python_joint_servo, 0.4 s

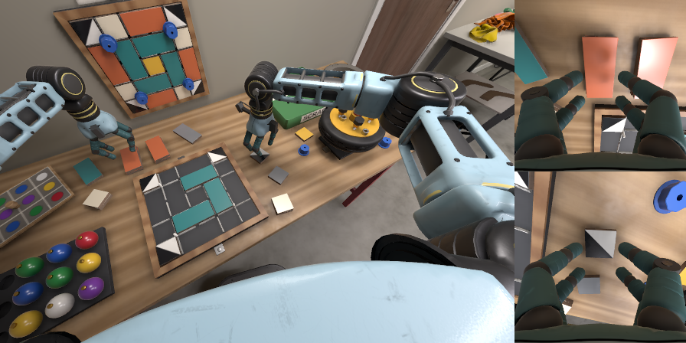R joints 87 33 -94 89 -93 84 -71, 510 -127 65, 0 0 -100, 61 -79 0, 42, tips 19 -29 131, 19 30 131, -19 29 131, -19 -29 131. L joints 84 39 -85 59 85 -88 126, 598 313 75, 0 0 -100, 29 -96 0, 41, tips 19 29 131, 19 -29 131, -19 -29 131, -19 29 131. Torso joints 696. Base. Head -14 57. Camera 122 -17 532, 52 -13 -84, -25 -97 0
right.servo_j([1.514, 0.579, -1.640, 1.556, -1.621, 1.467, -1.246])
right.gripper.move(0.042)
right.move_thumb(0.019, -0.029, 0.131)
right.move_index(0.019, 0.030, 0.131)
right.move_middle(-0.019, 0.029, 0.131)
right.move_ring(-0.019, -0.029, 0.131)
left.servo_j([1.458, 0.683, -1.488, 1.022, 1.491, -1.533, 2.198])
left.gripper.move(0.041)
left.move_thumb(0.019, 0.029, 0.131)
left.move_index(0.019, -0.029, 0.131)
left.move_middle(-0.019, -0.029, 0.131)
left.move_ring(-0.019, 0.029, 0.131)
torso.move(0.696)
base.move(0.000, 0.000, 0.000)
head.move(-0.248, 1.000)

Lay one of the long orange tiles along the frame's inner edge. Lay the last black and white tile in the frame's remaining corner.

right.servo_j([1.482, 0.569, -1.656, 1.538, -1.646, 1.434, -1.208])
right.gripper.move(0.043)
right.move_index(0.019, 0.029, 0.131)
left.servo_j([1.423, 0.660, -1.491, 0.977, 1.481, -1.494, 2.177])
left.gripper.move(0.042)
left.move_thumb(0.019, 0.030, 0.131)
left.move_index(0.019, -0.029, 0.132)
left.move_middle(-0.019, -0.029, 0.132)
head.move(-0.246, 0.999)
